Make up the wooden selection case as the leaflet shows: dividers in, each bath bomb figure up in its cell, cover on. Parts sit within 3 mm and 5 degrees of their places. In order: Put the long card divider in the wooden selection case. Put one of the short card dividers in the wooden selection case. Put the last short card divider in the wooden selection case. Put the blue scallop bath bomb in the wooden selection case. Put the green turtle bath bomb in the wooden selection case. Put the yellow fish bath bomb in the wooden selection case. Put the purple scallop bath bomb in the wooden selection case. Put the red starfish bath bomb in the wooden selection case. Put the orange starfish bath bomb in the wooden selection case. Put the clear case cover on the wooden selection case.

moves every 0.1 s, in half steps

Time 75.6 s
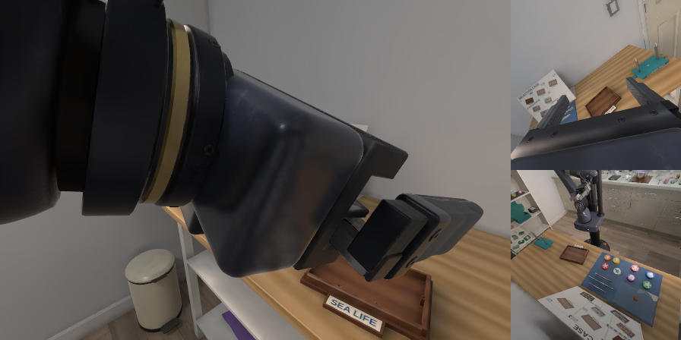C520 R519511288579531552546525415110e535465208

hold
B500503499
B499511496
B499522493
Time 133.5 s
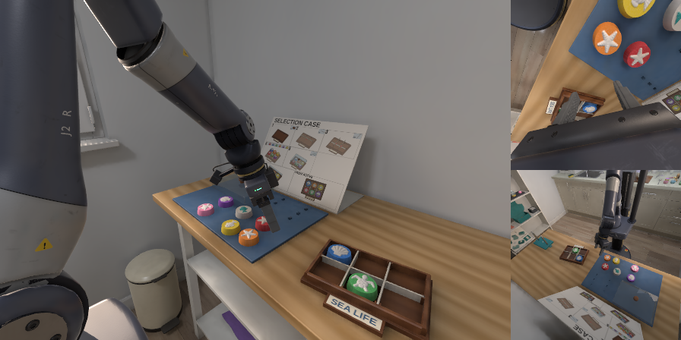C520 R505574372533594504487500599066e456461313

R406502573502502504500
R406506573
R414512567
R431516554500500502500
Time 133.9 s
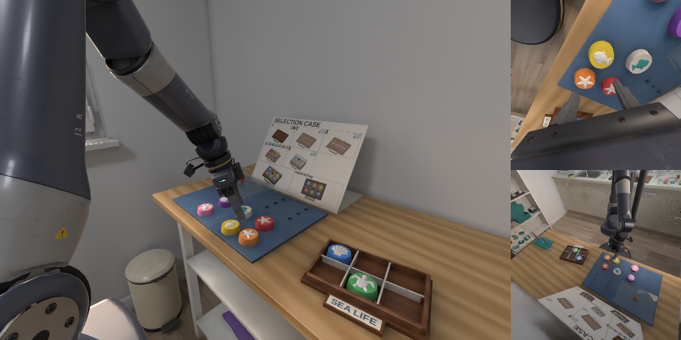C520 R486576387532595504488500599066e450463321

R450520539
R473522520
R490516507
hold
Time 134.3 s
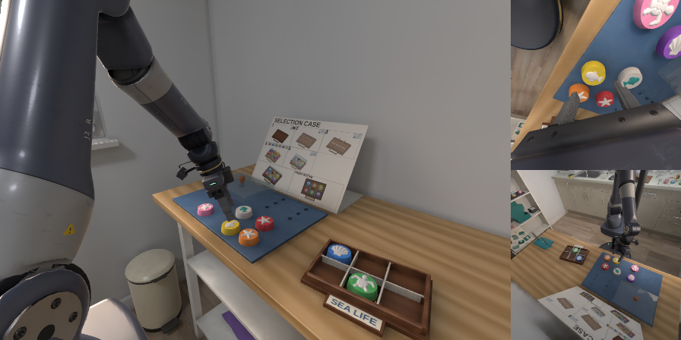C520 R480580391531595504488500599066e448466327

hold
R500498498500500502500
hold
hold
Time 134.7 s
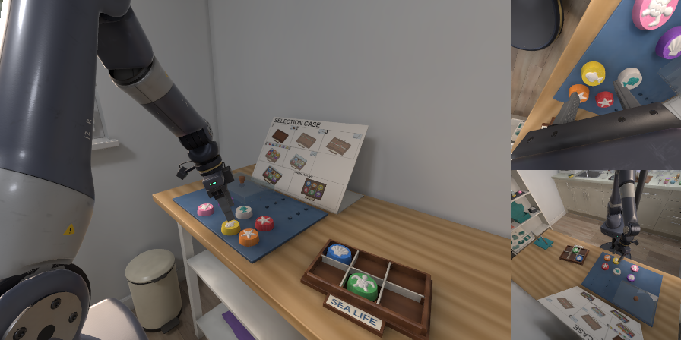C520 R480580391531595504488500599066e449466327

R502508498502500500497
R500516498
R500528498
R500534498
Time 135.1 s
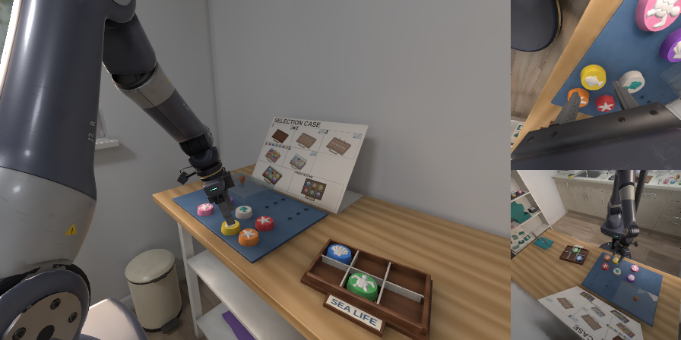C520 R480585391530595504488499599063e449467329

R500532496
R500524496500498500500
R500514498
R502510500500500500482
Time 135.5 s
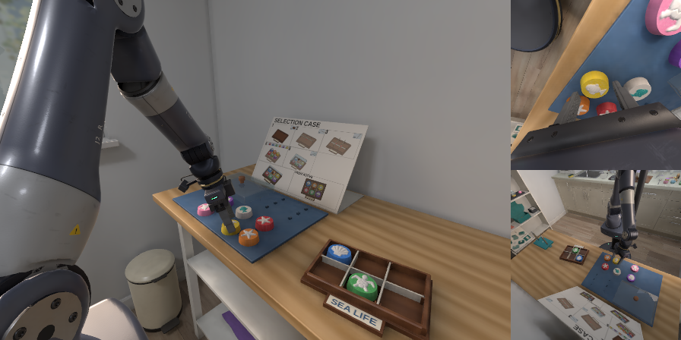C520 R480589391530595504488499599063e450469333

hold
hold
hold
hold
R500498498500500500493
R500498498500500500504
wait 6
R500498496
hold
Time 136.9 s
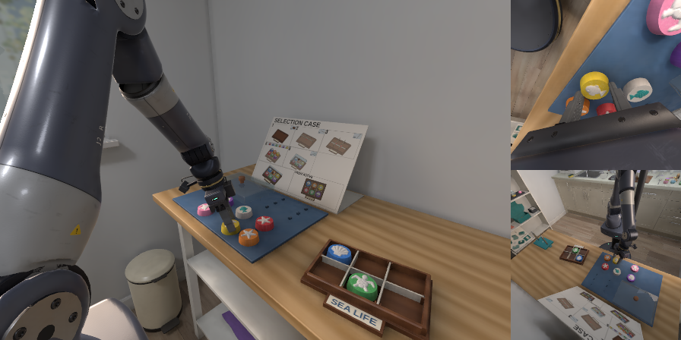C520 R480590391531595504488500599049e450470334

hold
hold
R500490498
R502476496
R513460491500494500500
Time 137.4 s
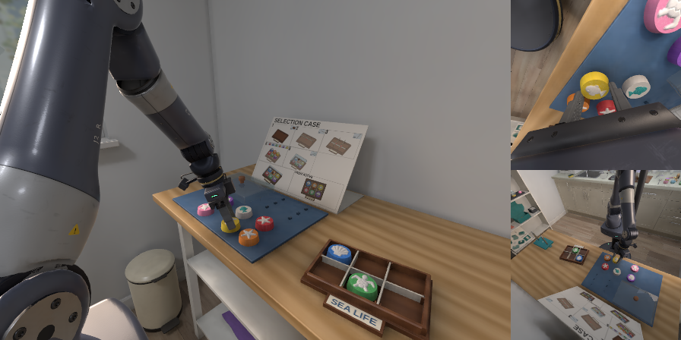C520 R481587391531595504487500599049e450469332

R527448484500488500500
R558454465500476500500
R587464451500464500500
R601478444500454500500
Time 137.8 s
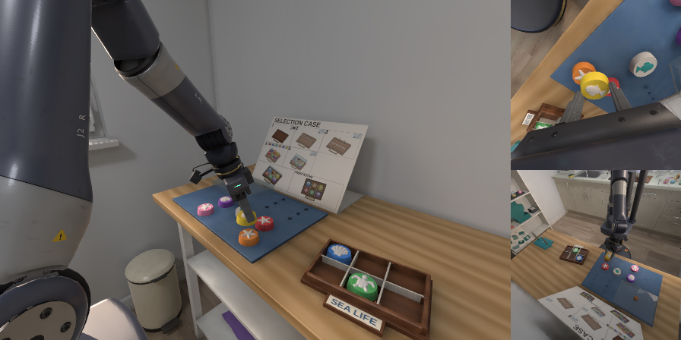C520 R495577383529595511466499594049e453463321

R603490444500450500500
R601496446498448500500
R599498446498444498500
R597498448500444498500
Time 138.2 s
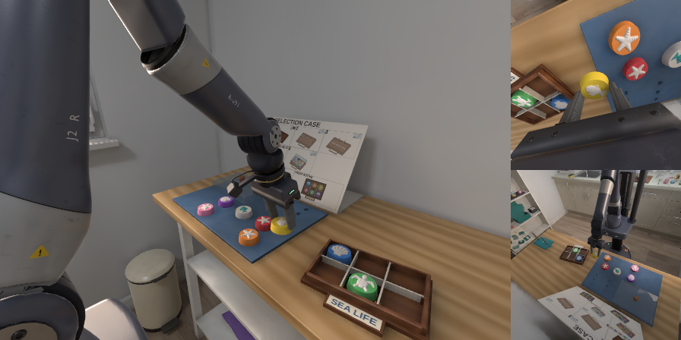C520 R518577371522595521432500573049e462462313

R597498448500444498500
R597500446500442500500
R604500442500438500500
R606498442500440498500
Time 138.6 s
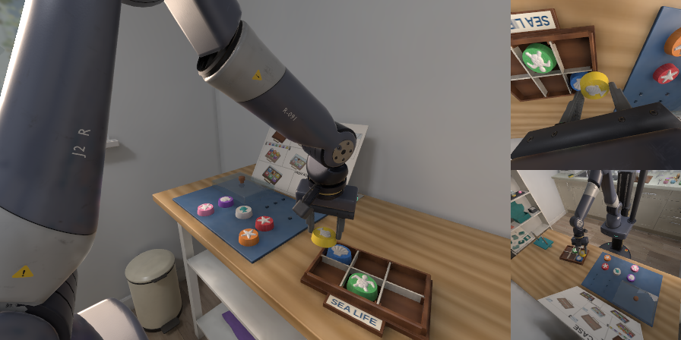C520 R540577359511595529407499538049e475466309

R604498442500442498500
R604500442500446498500
R604504442500450498500
R591512447500458498500
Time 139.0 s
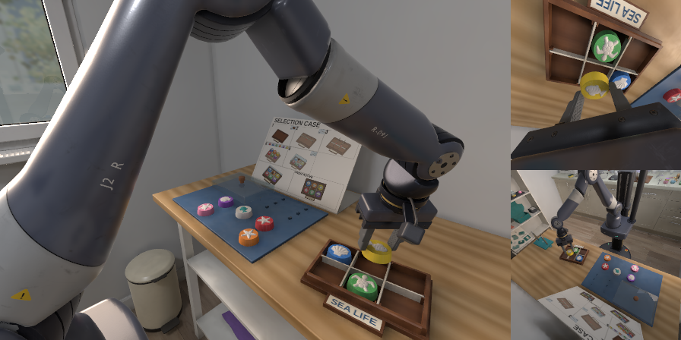C520 R563578346500595531400500500049e492475305

R577520454500468498500
R552522469500480498500
R527522482500490498500
R510516493
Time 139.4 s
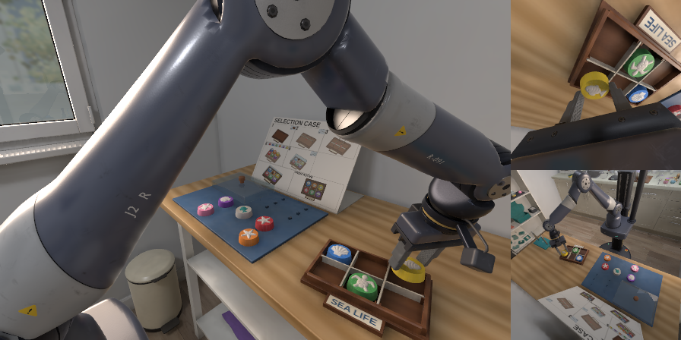C520 R573583340496595531401501486049e503484303

hold
hold
hold
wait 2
R496498502
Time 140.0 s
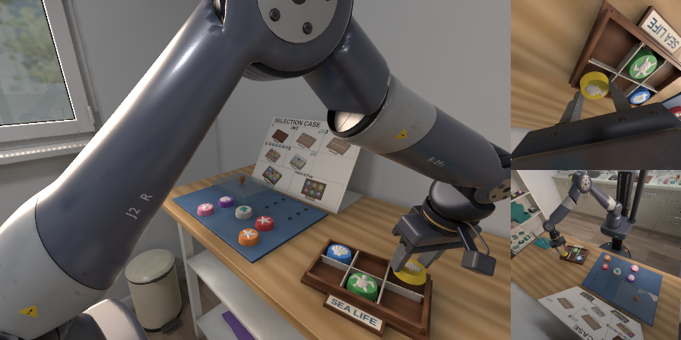C520 R573583340496595531401501486049e504484303

hold
hold
hold
R498508498
R498518498
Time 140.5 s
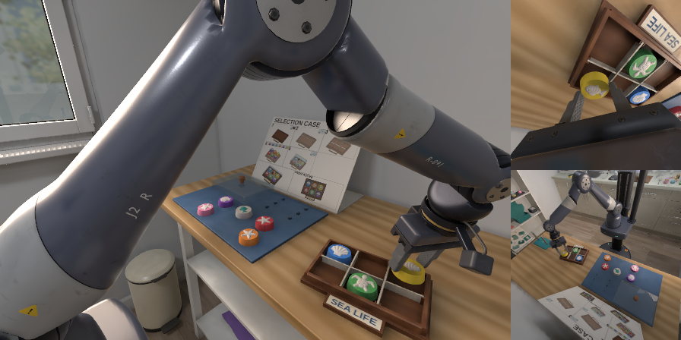C520 R572584341496595531401501486049e504484303

R498522498
R498522498
R500516498
R500512500
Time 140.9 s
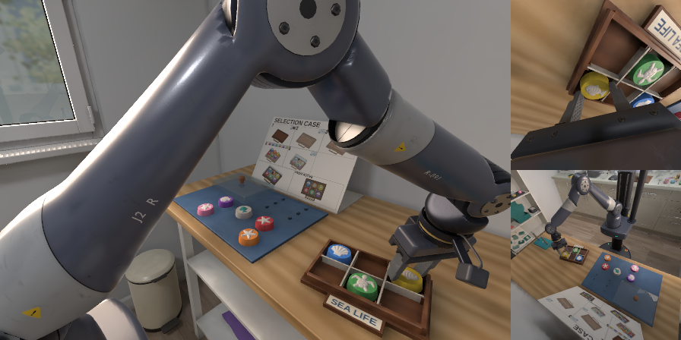C520 R572589340496595531401501486049e505486304

hold
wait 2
R498500498500500500510
R498500498500500500504
hold
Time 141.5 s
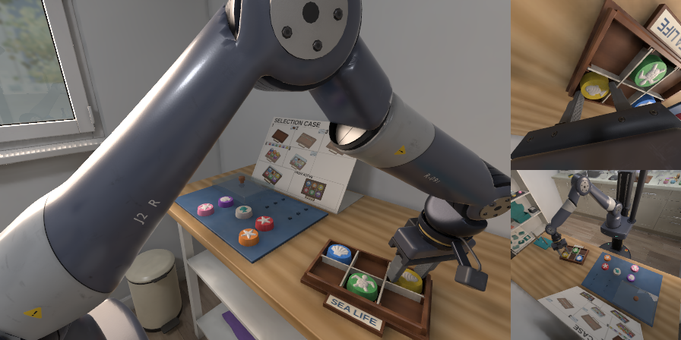C520 R573590341496595531401501486049e506487304

hold
hold
hold
R498492500
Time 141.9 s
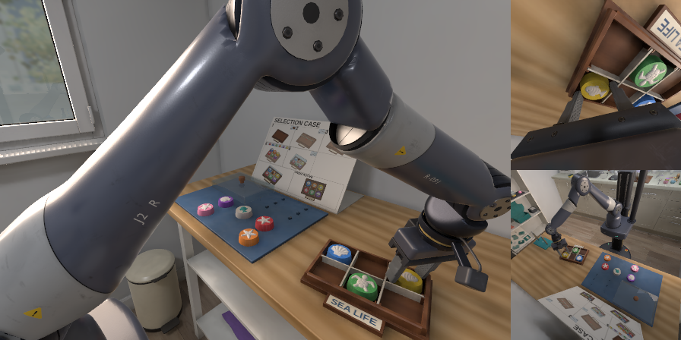C520 R572590340496595531401501486053e506487304

R498482500
R494464504500498500513
R485446511
R464440530500496500500
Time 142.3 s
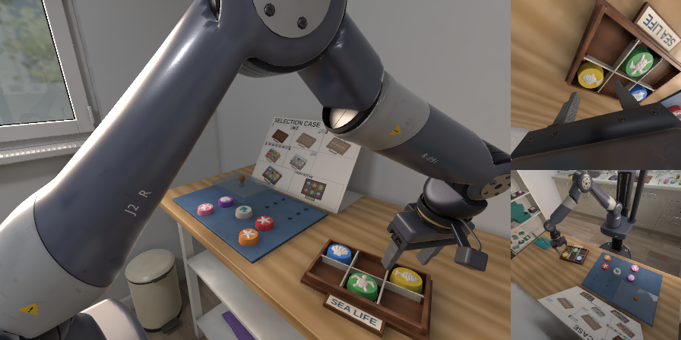C520 R570581342496595531401501485066e503483303

R435448554500494500500
R414466573500492500500
R407480581500490500500
R405492581502490502500
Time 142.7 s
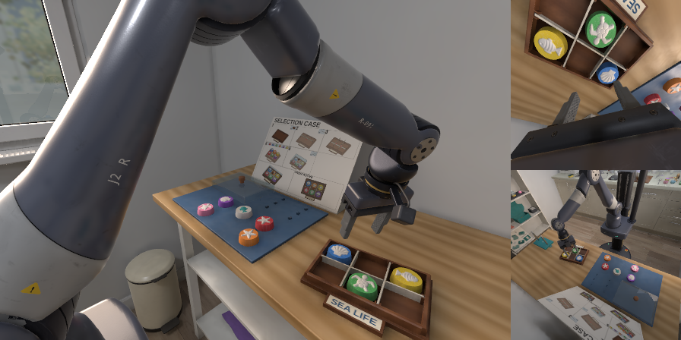C520 R552575359494595531402501479066e491475309

R405496581502490502500
R403498583502488500500
R403498583502488500500
R405500581502488502500
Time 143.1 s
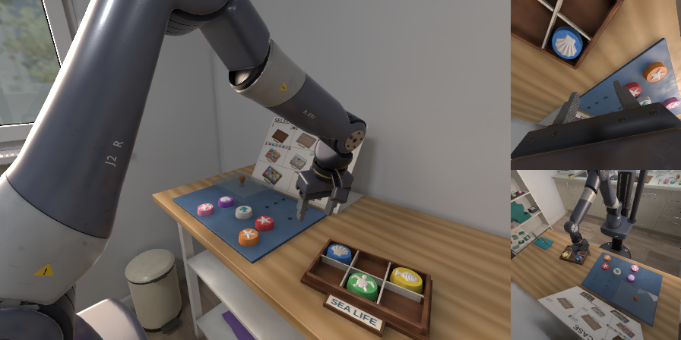C520 R531574377491595531404501471066e481471315

R405500581502488502500
R405498583502488500500
R403498583502488500500
R407498581502488500500
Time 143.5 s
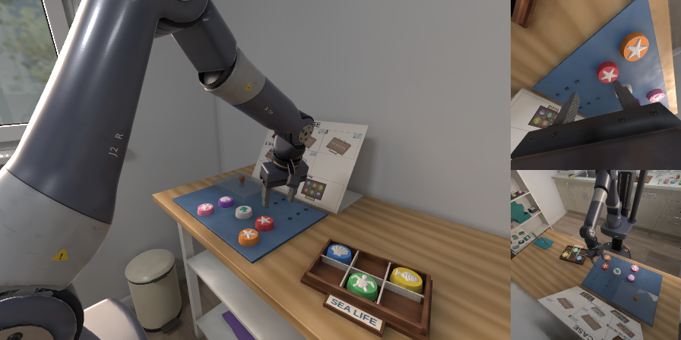C520 R511575395488594531407501462066e473470323

R407498581502488502500
R405498581502488502500
R407498581502490500500
R407500581502490500500
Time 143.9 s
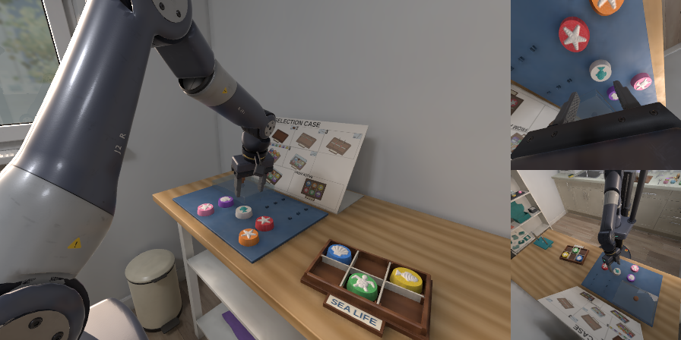C520 R490574414486594530411501455066e465472332

R409502581502490502500
R416508573502492502500
R426514564502494500500
R447518545502494500500
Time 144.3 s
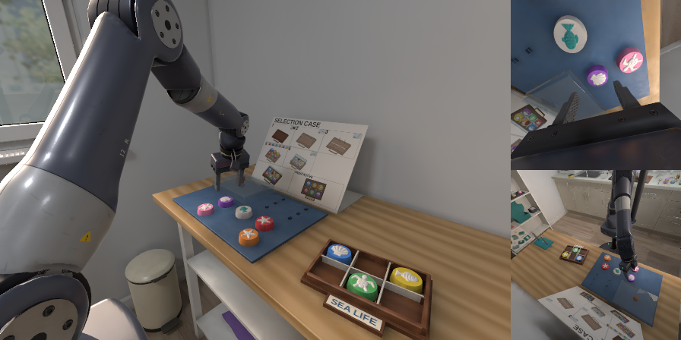C520 R473577429483594530414501450066e459477341

R471520524
R490514507
R496504500
R500500498
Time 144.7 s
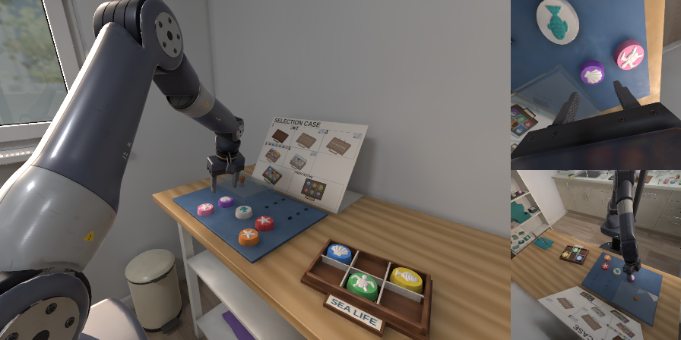C520 R470580432483594530414501449066e458480345

hold
hold
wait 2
R502498494
hold
